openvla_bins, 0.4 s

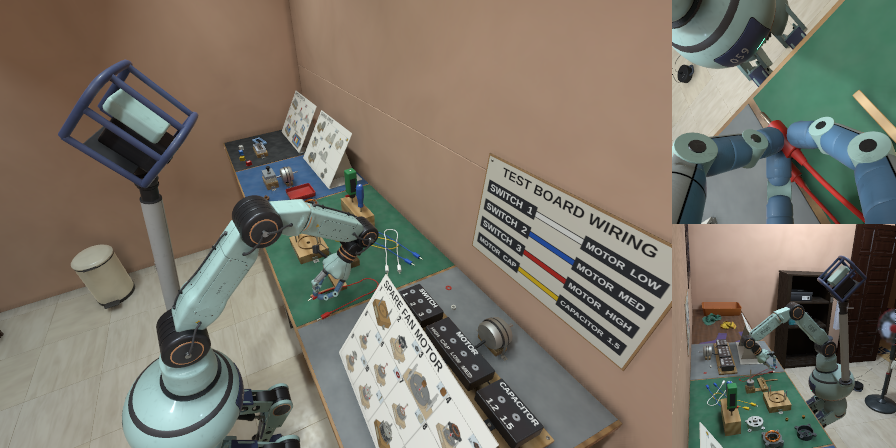R -58 224 1104, -56 79 24, 62 21 76, 6, tips 0 -9 142, 12 5 144, -12 2 143. Base. Camera 899, -9 -80 -59

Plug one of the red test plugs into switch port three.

148 119 113 106 151 105 0 128 128 128 128 128 128 129 128 129 128 128 128
